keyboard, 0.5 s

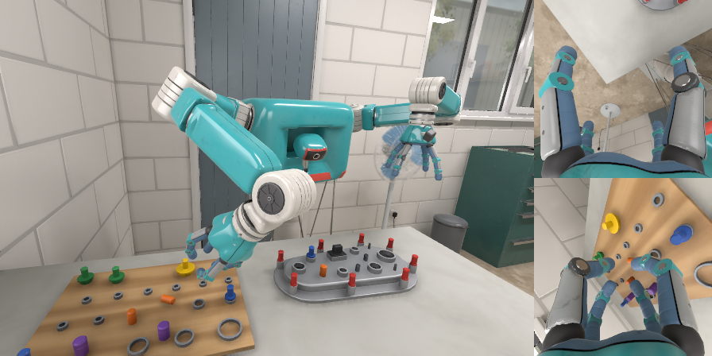R -100 270 402, -60 72 34, -4 39 -92, 31, tips 0 -23 123, 22 0 123, 0 22 123, -23 0 123. L 417 161 705, 0 100 0, -86 0 -50, 126, tips 0 73 123, 73 0 123, 0 -73 123, -73 0 123. Base. Camera 1253, 1 27 96, 100 -4 0

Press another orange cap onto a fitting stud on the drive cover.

R> a27 f26 s13 i8 q14 j3
